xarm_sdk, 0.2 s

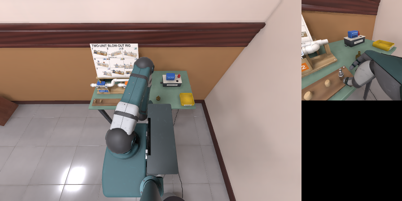R -13 -400 60, 36 -56 -74, -84 -54 0, 18, tips 15 24 124, 15 70 126, 7 43 74. Base. Head -90 58. Camera -60 104 912, 0 -53 -85, -100 0 0
arm.set_servo_cartesian([-12.9, -400.2, 59.6, 180.0, -42.0, -57.0])
arm.set_gripper_position(159)
arm.move_thumb(15.1, 23.7, 124.5)
arm.move_index(15.4, 70.1, 125.5)
arm.move_middle(6.7, 43.2, 73.9)
base.move(0.0, 0.0, 0.0)
head.move(-90.1, 58.1)

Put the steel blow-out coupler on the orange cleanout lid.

arm.set_servo_cartesian([-7.8, -409.1, 52.5, 180.0, -42.0, -56.0])
arm.set_gripper_position(158)
arm.move_thumb(15.2, 23.6, 124.5)
arm.move_index(15.3, 69.5, 125.9)
